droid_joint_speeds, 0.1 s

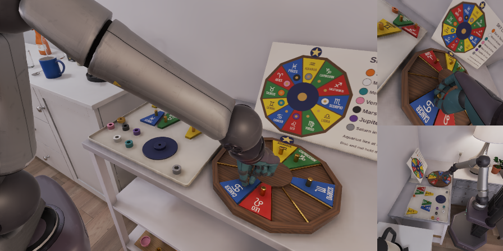R joints 34 24 -3 103 43 34 -72, 498 -232 43, -5 1 -100, 100 4 -5, 4, tips 15 36 125, 24 56 126, 7 54 126, -10 42 59, -21 40 54. Torso joints 470. Base. Camera 133 -420 462, 56 62 -55, 73 -69 -3

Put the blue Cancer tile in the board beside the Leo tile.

[-0.01, -0.01, -0.01, 0.00, -0.01, 0.01, 0.01, 0.95, 0.000, -0.021, 0.005, 0.001, 0.021, 0.005, 0.000, 0.013, 0.001, 0.000, 0.000, 0.000, 0.000, 0.000, 0.000, 0.000, 0.000, 0.000, 0.00]
